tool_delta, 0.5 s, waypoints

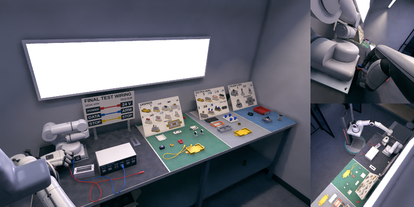R -575 888 908, 27 87 41, 82 -43 38, 6, tips 24 47 154, 25 87 157, 9 62 104, -14 58 92, -31 57 82. Base. Camera 921, 1 42 91, 100 -2 0

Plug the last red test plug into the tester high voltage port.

R460524451500500500499t500500500i499500500m500500501r500499502l501498502 B500500500
